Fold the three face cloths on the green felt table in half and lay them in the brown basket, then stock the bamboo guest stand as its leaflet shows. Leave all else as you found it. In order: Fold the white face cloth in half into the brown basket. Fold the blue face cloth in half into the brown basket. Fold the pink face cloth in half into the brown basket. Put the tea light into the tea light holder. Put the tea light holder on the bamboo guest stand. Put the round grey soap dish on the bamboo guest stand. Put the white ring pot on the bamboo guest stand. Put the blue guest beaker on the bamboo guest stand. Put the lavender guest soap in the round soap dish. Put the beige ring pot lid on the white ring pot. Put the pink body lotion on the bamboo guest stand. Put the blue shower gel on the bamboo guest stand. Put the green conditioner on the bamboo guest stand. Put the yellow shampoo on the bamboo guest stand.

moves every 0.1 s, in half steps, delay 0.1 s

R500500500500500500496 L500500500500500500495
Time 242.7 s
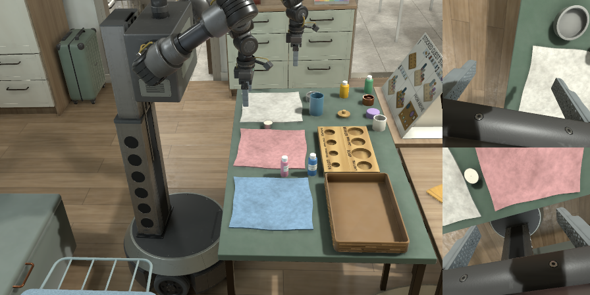C533 R510718664500600500486500401110e503613613 L568730768500600500486500401110e526640808

R493502507500504500500 L492498497500508500500
R483506521500510500495 L481498491500522500490
R474508530500514500500 L472496486500534500500
R470510534500514500496 L470496486500538500495
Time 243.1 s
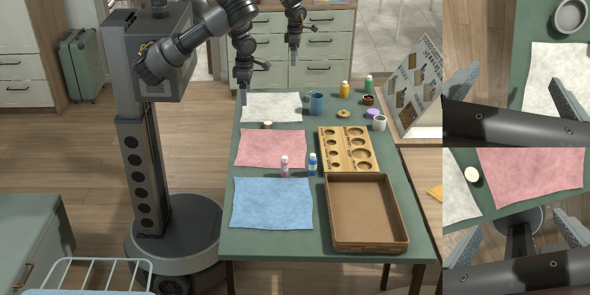C533 R508719666500600500482500402102e504613614 L566729767500600500476500403100e525639808

R472510532500514500500 L470496486500536500500
R472510532500514500496 L469498484500536500495
R472510532500514500500 L469498484500536500500
R472510532500514500496 L469496484500536500495
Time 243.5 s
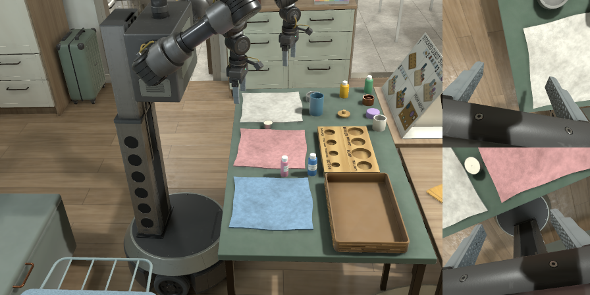C533 R502721673500600500472500404094e506614622 L559729764500600500452500412090e524638809

R472510532500516500500 L470496486500536500500e494486501
R472510532500516500500 L470496486500536500500
R479508525500512500500 L476498489500528500500
R490504512 L487498494
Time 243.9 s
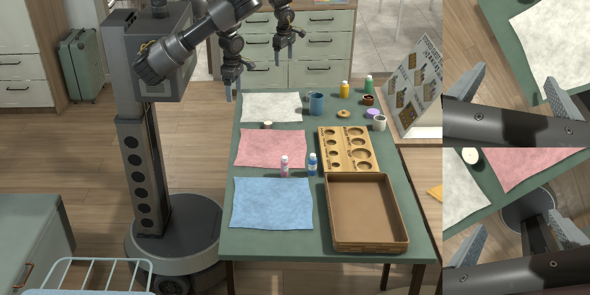C533 R496723680500600500462500408090e507615631 L553728761500600500432501427085e523636809

hold
hold
hold
hold
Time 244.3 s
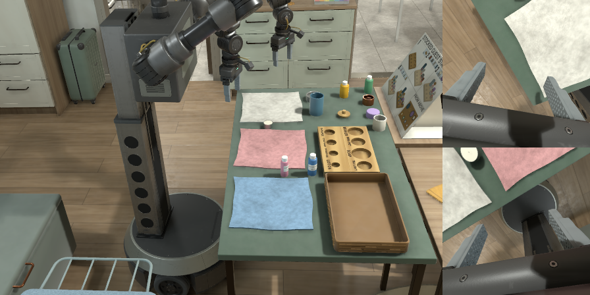C533 R496723681500600500461500408090e508615633 L553728761500600500429500429085e523636810

R518506510500514500496 L496510499500510500497
R535514519500528500492e508514513 L489520495500520500494
R544520524500536500500e512518516 L487526494500526502500
R544520524500536500490e512520516 L487526494500526502492
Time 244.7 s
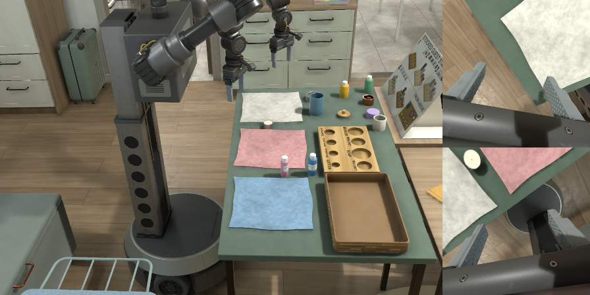C533 R500725683500600500450500414082e509617634 L551731760500600500424500435079e524637810

R544520524500536500500 L487524494500524500500
R542520522500534498496 L485524494500524500497
R542520522500534498500 L485524494500524500500
R542518522502536500496 L487524494500526500497
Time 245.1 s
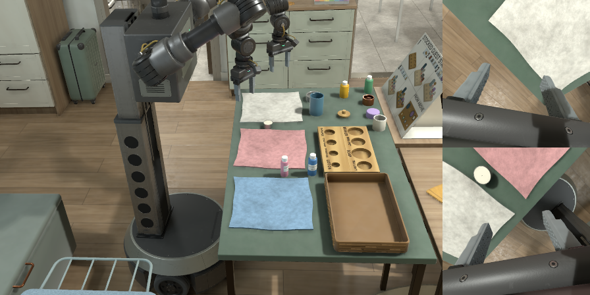C533 R509729688500600499430499429074e511621638 L549736759500600500414500450073e525639809

R544520524502536500500 L487524494500526500500
R542520524500536500500 L487524492500524500497
R537528521500534498500 L485524492500524500500e507508495
R535534519500536498495 L485524494500524500497e507508493
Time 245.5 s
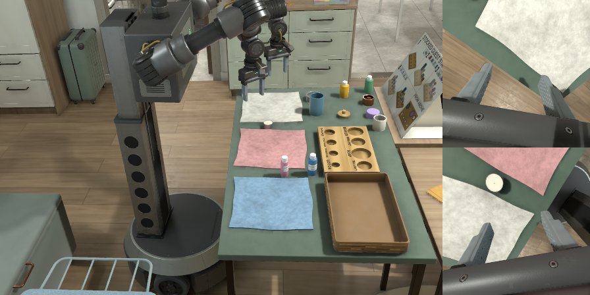C533 R518733693499600500414499449070e514627641 L546741758500600500406500466067e526642808

R534538515500536500500 L487524494500524500500
R534538515500536500497 L487524494500524500500
R532540516500534498500 L487524494500526500500e506526503
R531540518502534498497 L487524494500526500494e506524503
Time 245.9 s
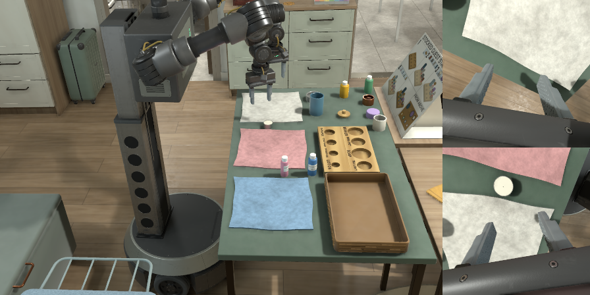C533 R525741696499600499404499472062e517635645 L543746757500600500402500483064e528644807

R531538518502536500500 L487524494500524500500e508520497
R532538516500536500497 L487524494500524500500e507514495
R534538513500534500500 L487524492500524500500e506524501
R530536514500532498500 L487522494500522500500e505534505
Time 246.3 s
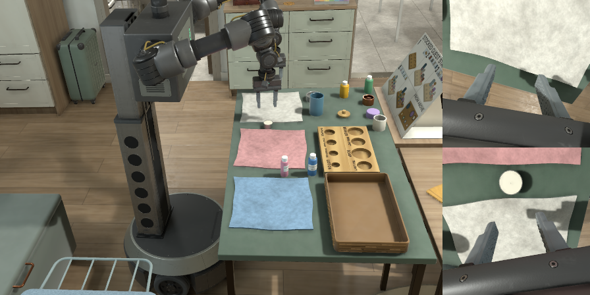C533 R531749699499600500400499496056e520644649 L541751756500600500400500500058e529649806

R520524511500522498500 L492514497500514500500
L496506501500506500497
hold
hold
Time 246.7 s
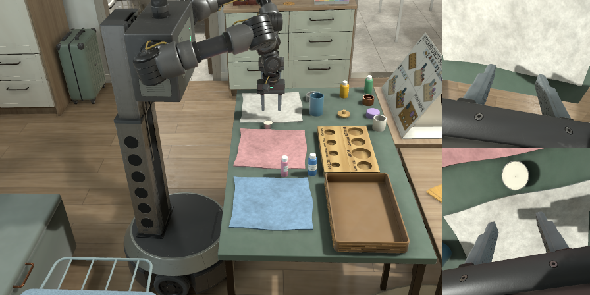C533 R535753701500600500400500509056e520649651 L539753755500600500400500509058e530653807

hold
hold
hold
R500516498500498500500 L497516496500498500500
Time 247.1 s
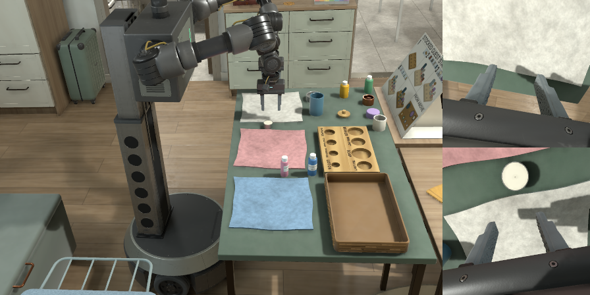C533 R535753701500600500400500509056e520649651 L539753755500600500400500509055e530653807

R501534494e509540491 L495532495
R501544492500496500500e509550493 L495544495500496500500
R503542494500496500500 L497542494500496500500
R501530496 L497530496
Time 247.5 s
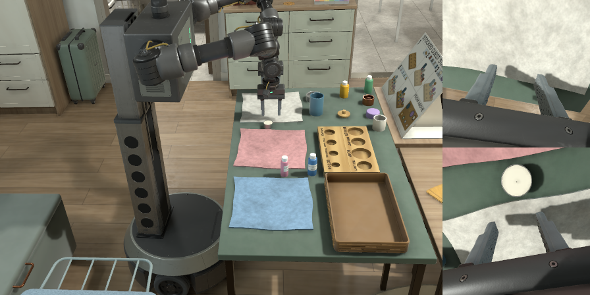C533 R535760700500600500400500507056e522655650 L539760754500600500400500507055e531657805

R500516498 L498516498
R498508500 L498510500
R500508500 L498508498
R500510500 L500508500
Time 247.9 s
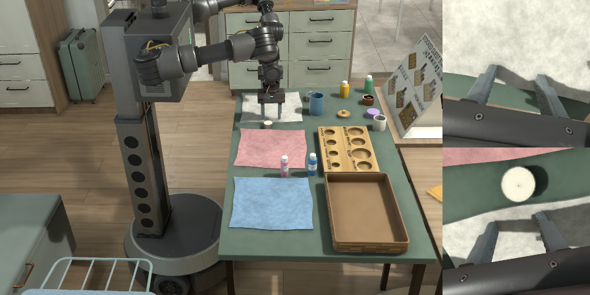C533 R535763700500600500400500506056e522659651 L538763754500600500400500506055e532661805

R500510500 L500508500
R500506500 L500506500
hold
L500502500
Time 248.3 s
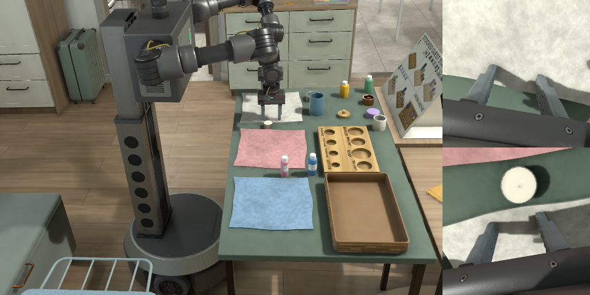C533 R535765700500600500400500506056e522660651 L538765754500600500400500506055e532662804

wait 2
R500502500500500500494 L500502500500500500495
hold
L500502500500500500495
L500502500500500500497
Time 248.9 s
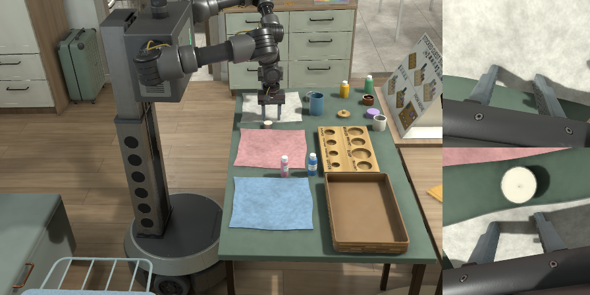C533 R535765700500600500400500506050e522660651 L538765754500600500400500506051e532662804

hold
hold
hold
hold
R500502500500500500494 L500502500500500500496
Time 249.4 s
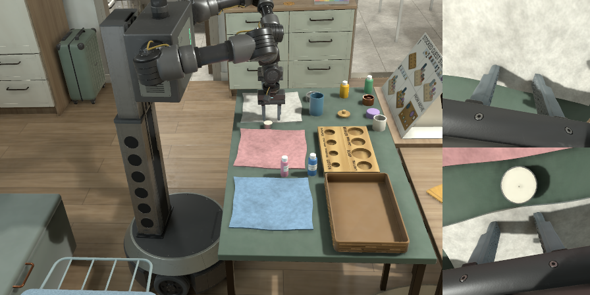C533 R535765700500600500400500506050e522660651 L538765754500600500400500506048e532662804

hold
L500502500500500500497
R500502500500500500497
hold
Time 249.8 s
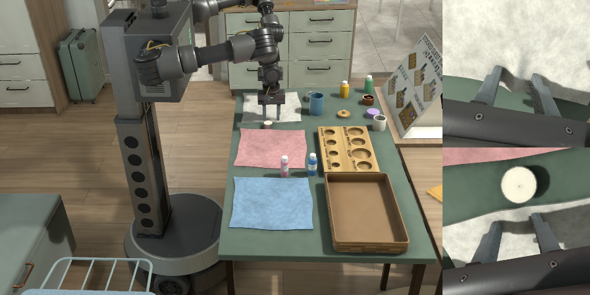C533 R535765700500600500400500506044e522660651 L538765754500600500400500506042e532662804

hold
R500502500500500502496 L500502500500500500496
hold
L502502500500500500497
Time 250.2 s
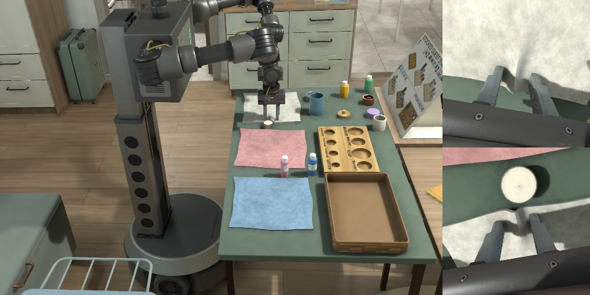C533 R535765700500600500400500506038e522660651 L538765754500600500400500506038e532662804

hold
R500502498500500500493 L500502500500500500496
hold
hold
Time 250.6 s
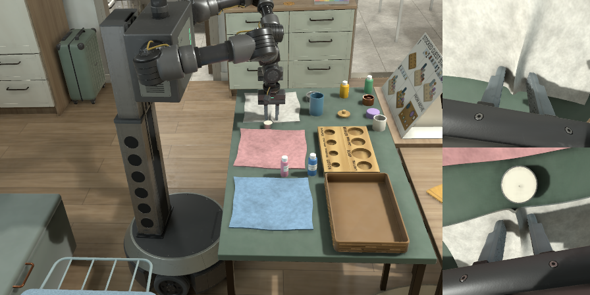C533 R535765700500600500400500506031e522660651 L538765754500600500400500506032e532662804

hold
R498502500500500500494 L500502500500500500493
hold
hold
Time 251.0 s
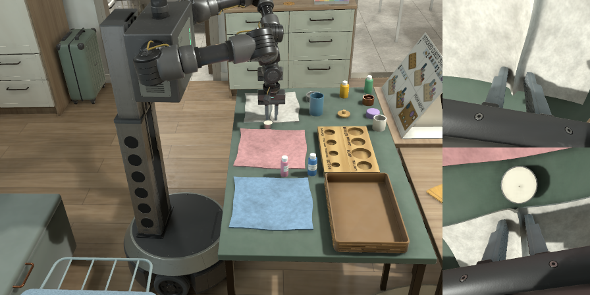C533 R535765700500600500400500506025e522660651 L538765754500600500400500506025e532662804

hold
R500502500500500500494 L500502500500500500494
hold
R500504498500500500497
hold
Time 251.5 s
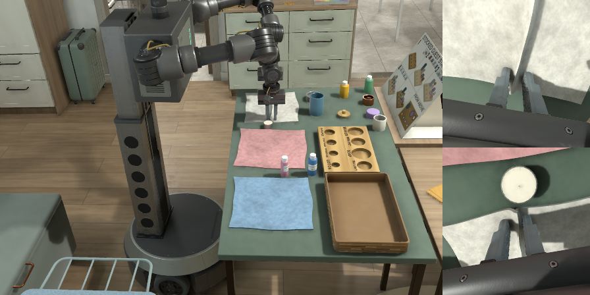C533 R535765700500600500400500506019e522660651 L538765754500600500400500506019e532662804

R500502498500500500496 L502502500500500500493
hold
R500502500500500500497
hold
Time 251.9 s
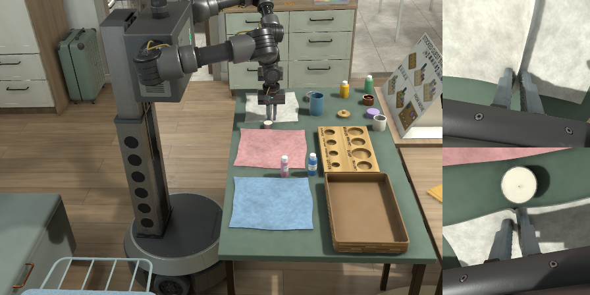C533 R535765700500600500400500506013e522660651 L538765754500600500400500506013e532662804

R500502500500500500497 L500502500500500500496
hold
L500502500500500500497
hold
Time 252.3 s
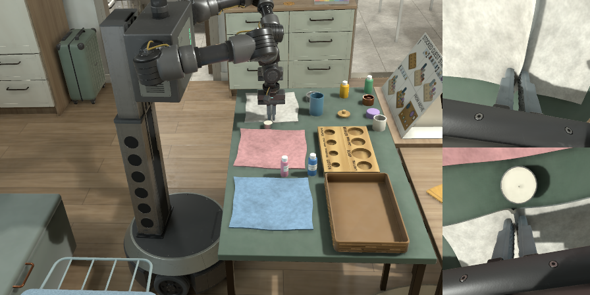C533 R535765700500600500400500506008e522660651 L538765754500600500400500506008e532662804

hold
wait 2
L500502500500500500490
hold
hold
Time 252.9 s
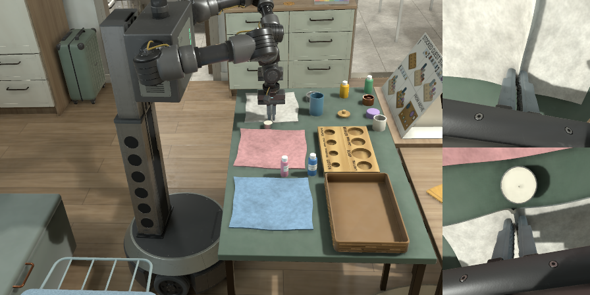C533 R535765700500600500400500506008e522660651 L538765754500600500400500506005e532662804

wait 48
R500492500 L500490500
R500478500 L500476500
R500462498500500500495 L500462500
R500452498 L498452500
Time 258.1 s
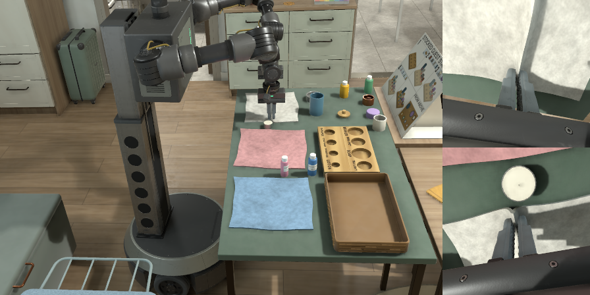C533 R535762700500600500400500506007e522658650 L538762754500600500400500506005e532661805

R498450498 L498448500e492460503
R498448500 L500448500e491458507
R500448500 L500450500e491460505
R500450500 L500450500e490462503
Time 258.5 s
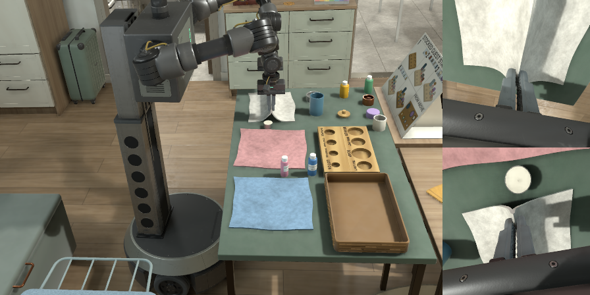C533 R535752700500600500400500506004e521651648 L538751754500600500400500506005e530653806

R500450500 L500448500
R500450500 L500448500
R500448500 L500450500
R500448498 L500450500
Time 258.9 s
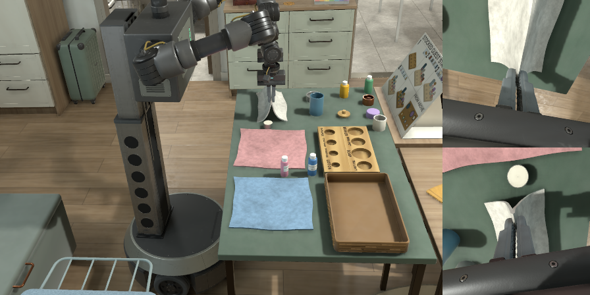C533 R535741700500600500400500506004e520644647 L538741754500600500400500506005e528646807

R498448500 L500448500
R500448500 L500448500
R500446500 L500446500
R500442498 L500442498
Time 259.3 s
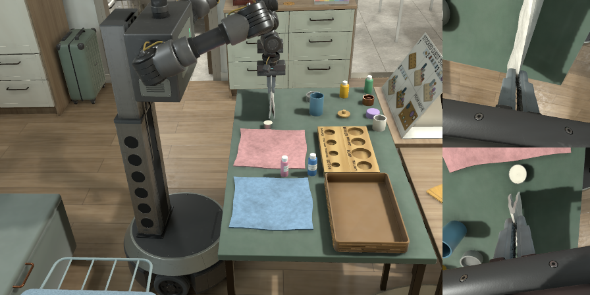C533 R535731700500600500400500506004e518636646 L538731754500600500400500506005e525639808

R500438498 L500438500e478456503
R500438500 L498438500e476454503
R498440500 L498438500e474448500
R498440500 L500440500e473444496
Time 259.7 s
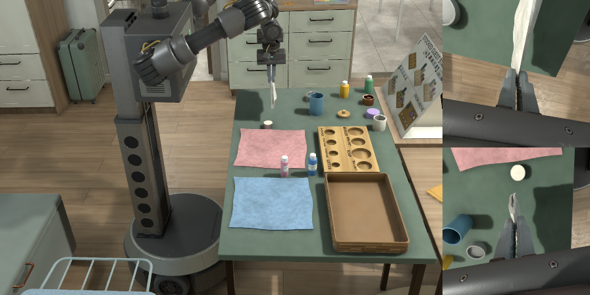C533 R535718700500600500400500506004e514628645 L538718754500600500400500506005e521631809

R500450498 L500450500e477456497
R500466498 L500466498e486474498
R500482500 L500482500
hold
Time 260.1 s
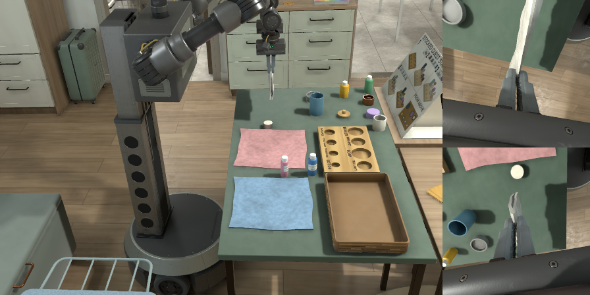C533 R535709699500600500400500506004e511622644 L538709754500600500400500506005e517622809

hold
hold
hold
hold
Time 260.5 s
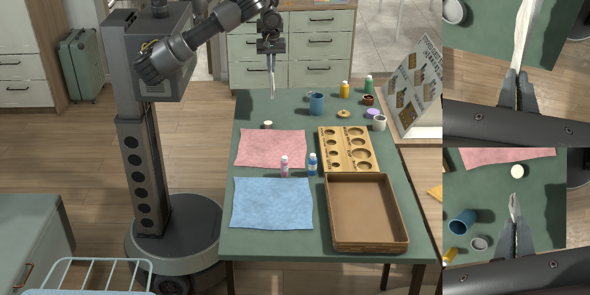C533 R535709700500600500400500506004e511621644 L538709754500600500400500506005e516622809

hold
hold
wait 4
B500500499
B500500493
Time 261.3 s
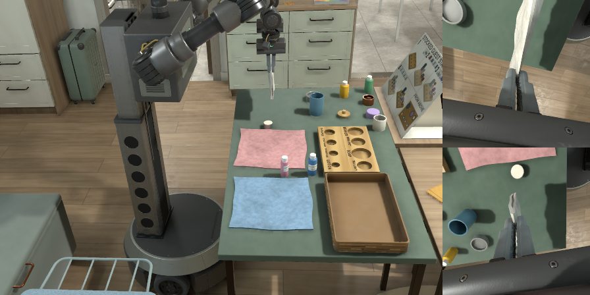C533 R535709700500600500400500506004e511621644 L538709754500600500400500506005e516622809

B500500484
B500500474
L501498496 B500500465
B500500457
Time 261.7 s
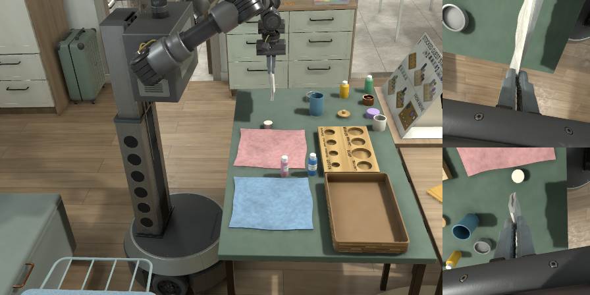C533 R535709695500600500400500510004e509621641 L540709749500600500401500510005e521622805

R499500496 L501500496 B500500449
R499500496500502500500 B500500442
B500500435
B500500429
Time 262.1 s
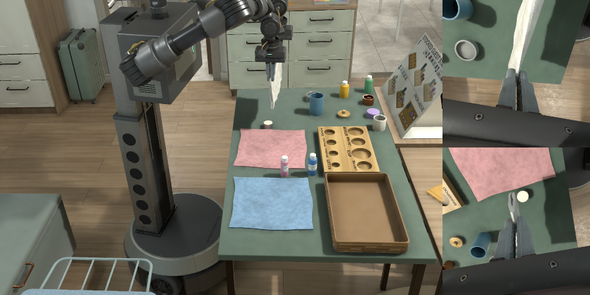C533 R533709678500600500403500524004e499621628 L546709731500600500403500525005e535622788

L497498496 B500500425
B500500422
B500500419
B500500419
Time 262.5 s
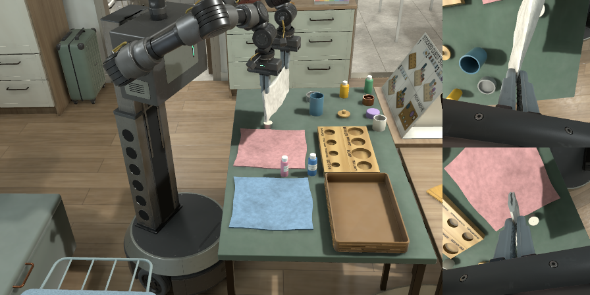C533 R525709654500600500411500546004e480621612 L549709702500600500411500546005e551622761

B500500417
B500500418
B500500420
B500500423
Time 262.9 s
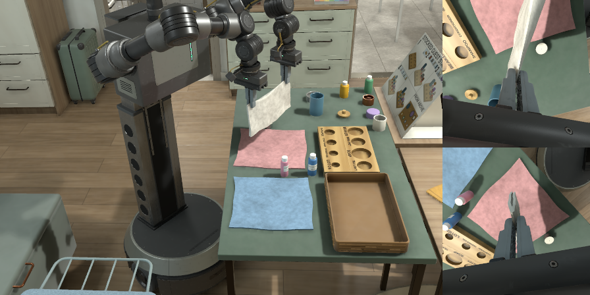C533 R510709630500600500425500566004e457621601 L545709670500600500425500566005e562622727

R498498500 B500500428
B500500432
L500500502 B500500438
B500500444
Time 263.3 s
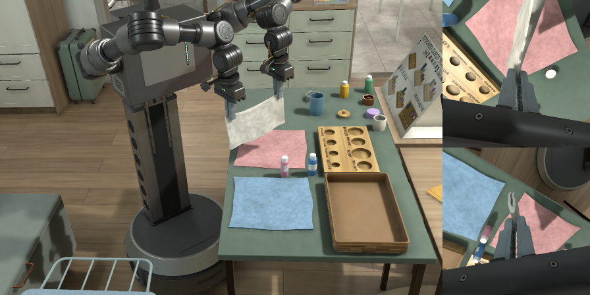C533 R492709612500600500441500581004e434621595 L536709644500600500441500581005e564622695

B500500452
B500500461
R502500502 L503500504 B500500469
B500500478
